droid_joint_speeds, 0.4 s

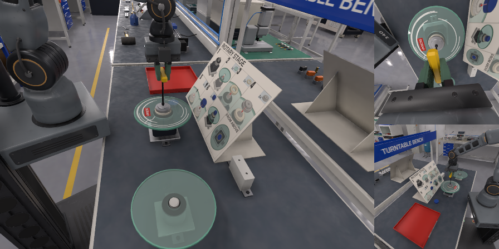R joints 32 0 122 0 58 -99, 351 -179 239, 0 0 -100, 92 -38 0, 17. Torso joints 557. Base. Camera 51 -678 511, 50 60 -63, 80 -60 6

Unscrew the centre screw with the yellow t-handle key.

[-0.01, 0.02, -0.02, -0.01, 0.01, -1.89, 1.00, 0.000, 0.000, 0.000, 0.000]
